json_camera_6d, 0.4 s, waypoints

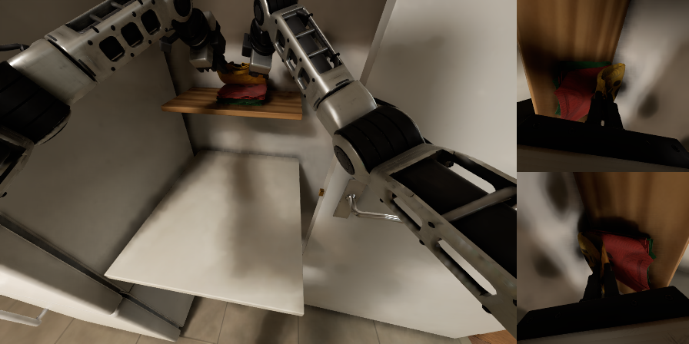R -10 -298 505, -19 -5 98, -11 99 3, 6. L -101 -308 506, 27 0 96, 10 -99 -3, 6. Base. Camera 1360, 0 -76 -65
{"right": {"position": [-0.010, -0.298, 0.505], "rotation": [0.976, 0.098, 0.192, -0.106, 0.994, 0.029], "gripper": 0.006}, "left": {"position": [-0.101, -0.308, 0.506], "rotation": [-0.956, -0.102, 0.274, 0.099, -0.995, -0.025], "gripper": 0.006}, "base": [0.000, 0.000, 0.000]}

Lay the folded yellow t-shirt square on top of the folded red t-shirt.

{"right": {"position": [-0.010, -0.294, 0.505], "rotation": [0.977, 0.102, 0.188, -0.106, 0.994, 0.013], "gripper": 0.006}, "left": {"position": [-0.101, -0.304, 0.506], "rotation": [-0.957, -0.096, 0.275, 0.099, -0.995, -0.002], "gripper": 0.005}, "base": [0.000, 0.000, 0.000]}
